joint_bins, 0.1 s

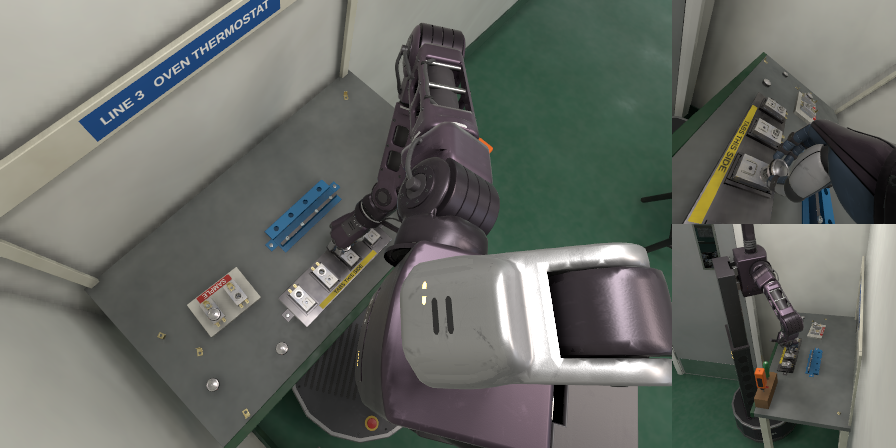R joints 30 76 -117 122 127 31 -84, 167 -220 890, 0 0 -100, 72 70 0, 18, tips 13 23 104, 20 52 105, 4 54 105, -9 35 47, -18 35 43. Torso joints 854. Base. Camera 186 53 1824, 1 -32 -95, -97 -23 6

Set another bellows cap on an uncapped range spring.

127 126 128 126 128 128 129 9 128 128 128 128 128 128 128 128 128 128 128 128 128 128 128 128 128 128 128
